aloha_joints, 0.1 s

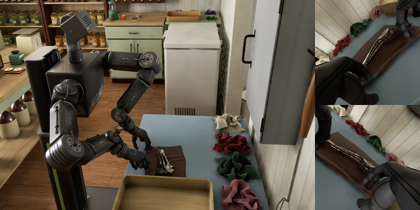R joints 71 72 -121 142 -6 -61 99, 359 -203 792, 14 8 -99, 98 11 15, 29, tips 12 19 104, 20 60 105, 5 61 105, -9 33 55, -18 33 50. L joints 98 -10 -131 122 44 -81 148, 338 -60 791, 4 -4 -100, -100 -1 -4, 30, tips 12 -18 104, 20 -60 106, 5 -60 105, -9 -34 55, -18 -33 50. Torso joints 673. Base. Camera 596 -1253 1675, -13 87 -47, 99 13 -3
[1.710, -0.175, -2.279, 2.121, 0.775, -1.407, 2.588, 0.37, 0.012, -0.018, 0.104, 0.020, -0.060, 0.106, 0.005, -0.060, 0.105, -0.009, -0.034, 0.055, -0.018, -0.033, 0.050, 1.246, 1.258, -2.110, 2.483, -0.099, -1.065, 1.731, 0.36, 0.012, 0.019, 0.104, 0.020, 0.060, 0.105, 0.005, 0.061, 0.105, -0.009, 0.033, 0.055, -0.018, 0.033, 0.050, 0.673, 0.000, 0.000, 0.000]

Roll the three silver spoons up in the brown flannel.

[1.742, -0.093, -2.208, 2.146, 0.824, -1.392, 2.491, 0.37, 0.012, -0.018, 0.104, 0.020, -0.060, 0.106, 0.005, -0.060, 0.105, -0.009, -0.034, 0.055, -0.018, -0.033, 0.049, 1.371, 1.265, -2.073, 2.503, 0.166, -1.065, 1.607, 0.36, 0.012, 0.018, 0.104, 0.020, 0.061, 0.105, 0.005, 0.061, 0.105, -0.009, 0.034, 0.055, -0.018, 0.033, 0.049, 0.672, 0.000, 0.000, 0.000]
